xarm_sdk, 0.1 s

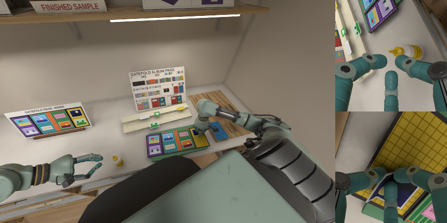R 327 -412 26, -12 -3 -99, 27 96 -6, 10, tips 0 -15 144, 11 6 143, -10 5 142. L 374 153 178, 10 -74 -67, -90 21 -37, 14, tips 0 15 147, 13 -7 147, -14 -7 147. Base. Head -29 49. Camera 94 -37 686, 58 -32 -75, -48 -88 0
right.set_servo_cartesian([327.3, -411.9, 25.8, -176.6, -5.9, 164.0])
right.set_gripper_position(58)
right.move_thumb(0.0, -15.0, 144.4)
right.move_index(11.0, 6.2, 143.1)
right.move_middle(-9.6, 5.0, 142.0)
left.set_servo_cartesian([374.3, 153.5, 177.8, -151.0, -40.2, -122.9])
left.set_gripper_position(84)
left.move_thumb(0.0, 14.6, 146.8)
left.move_index(13.2, -7.2, 146.8)
left.move_middle(-13.5, -7.4, 146.5)
base.move(0.0, 0.0, 0.0)
head.move(-28.5, 48.7)

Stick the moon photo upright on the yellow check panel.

right.set_servo_cartesian([321.5, -413.7, 24.8, -176.4, -6.0, 163.9])
right.set_gripper_position(251)
right.move_thumb(0.0, -27.0, 146.4)
right.move_index(26.0, 15.2, 148.0)
right.move_middle(-30.6, 13.0, 148.0)
left.set_servo_cartesian([373.8, 153.3, 178.0, -151.0, -40.1, -122.9])
left.move_index(13.5, -7.4, 146.4)
left.move_middle(-14.0, -6.8, 146.3)
base.move(-0.1, 0.0, 0.0)
